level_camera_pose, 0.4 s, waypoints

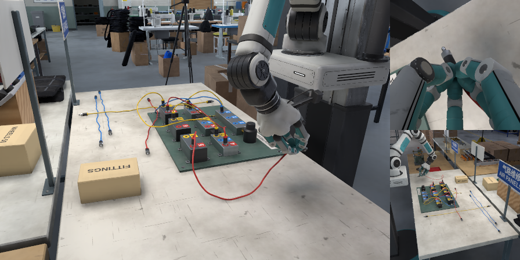R 253 335 695, 56 79 23, -70 61 -37, 3, tips 0 -9 145, 10 -3 146, 7 8 146, -6 8 146, -9 -3 146. Base. Camera 437, 0 39 92, 100 0 0
R563584424556579523430561463003t500500500i500500500m500500500r500500500l500500500 B500500500

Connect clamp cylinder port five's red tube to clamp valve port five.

R554563435544589512433541438005t500498502i500500501m499501501r500501501l500500501
